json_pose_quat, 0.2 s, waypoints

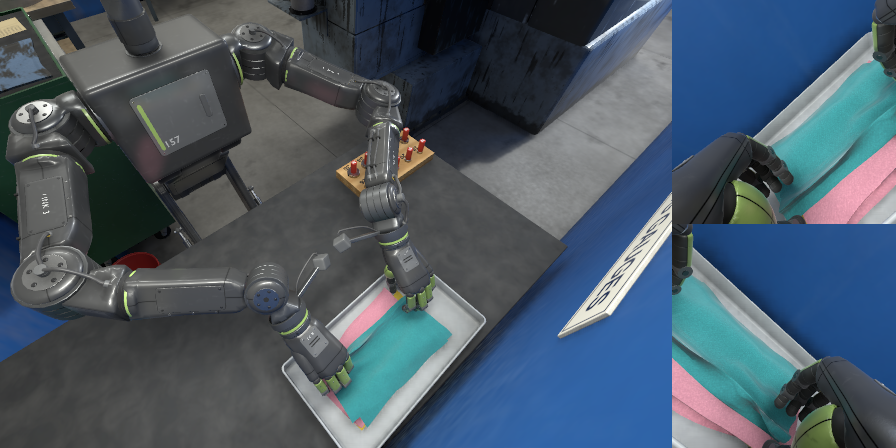R 648 -50 46, 9 -1 -100, 99 13 9, 32, tips 15 23 124, 21 70 126, 4 70 125, -12 70 121, -27 73 109. L 644 145 49, 10 -2 -100, -99 12 -10, 32, tips 15 -23 124, 21 -70 126, 4 -70 125, -12 -70 122, -28 -72 109. Base. Camera 755 -117 705, -44 35 -83, 64 77 -1
{"right": {"position": [0.648, -0.050, 0.046], "rotation": [0.039, 0.659, 0.751, 0.026], "gripper": 0.032, "thumb": [0.015, 0.023, 0.124], "index": [0.021, 0.070, 0.126], "middle": [0.004, 0.070, 0.125], "ring": [-0.012, 0.070, 0.121], "little": [-0.027, 0.073, 0.109]}, "left": {"position": [0.644, 0.145, 0.049], "rotation": [0.029, -0.662, 0.748, -0.041], "gripper": 0.032, "thumb": [0.015, -0.023, 0.124], "index": [0.021, -0.070, 0.126], "middle": [0.004, -0.070, 0.125], "ring": [-0.012, -0.070, 0.122], "little": [-0.028, -0.072, 0.109]}, "base": [0.000, 0.000, 0.000]}

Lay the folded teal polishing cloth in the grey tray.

{"right": {"position": [0.643, -0.050, 0.059], "rotation": [0.034, 0.659, 0.751, 0.026], "thumb": [0.015, 0.024, 0.124]}, "left": {"position": [0.639, 0.146, 0.060], "rotation": [0.028, -0.662, 0.748, -0.040], "thumb": [0.015, -0.024, 0.124], "little": [-0.027, -0.072, 0.109]}}
